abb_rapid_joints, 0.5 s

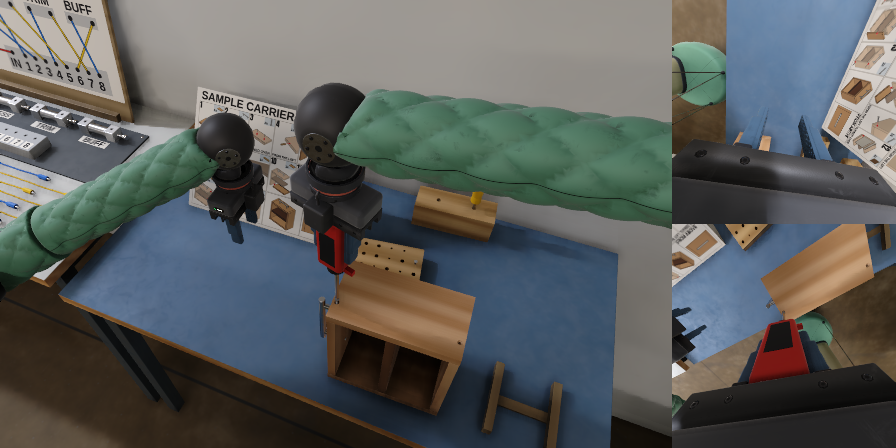R joints 111 29 -100 119 106 -81 -77, 597 26 396, 0 0 -100, -26 -97 0, 42. L joints 49 45 -44 116 69 -114 145, 692 249 231, 0 0 -100, 100 0 0, 44. Torso joints 752. Base. Camera 213 -130 931, 60 24 -76, 37 -93 0
T_ROB_R: MoveAbsJ [111.3,28.6,-100.3,119.2,106.1,-81.3,-77.4], vmax, fine, tool0;
T_ROB_R: g_MoveTo 41.8;
T_ROB_L: MoveAbsJ [48.7,44.9,-44.0,116.0,68.6,-113.6,144.6], vmax, fine, tool0;
T_ROB_L: g_MoveTo 43.8;
Set_torso [751.6];
Set_base [0.0,0.0,0.0];

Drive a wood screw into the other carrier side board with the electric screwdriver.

T_ROB_R: MoveAbsJ [110.6,28.6,-100.9,119.4,105.3,-80.6,-76.9], vmax, fine, tool0;
T_ROB_R: g_MoveTo 31.8;
T_ROB_L: MoveAbsJ [48.8,44.9,-44.0,115.9,68.7,-113.6,144.6], vmax, fine, tool0;
Set_torso [750.7];
Set_base [0.2,-0.1,0.0];
